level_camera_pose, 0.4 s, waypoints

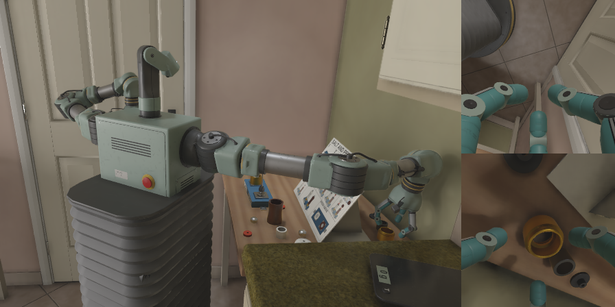R 549 538 918, -6 97 21, -26 -22 94, 67, tips 0 -42 147, 36 20 146, -36 21 146. L -406 419 1370, 0 100 0, -89 0 45, 23, tips 0 20 147, 17 -10 147, -17 -10 147. Base. Camera 605, 1 33 95, 100 -4 0
R637634479494597521474478594067t500500500i500500500m500500500 L398605592500600500411500545023t500500500i500500500m500500500 B500500500

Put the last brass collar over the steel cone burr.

R637645480494597522474477594067 L398605592500600500411500545024t500501500i500500501
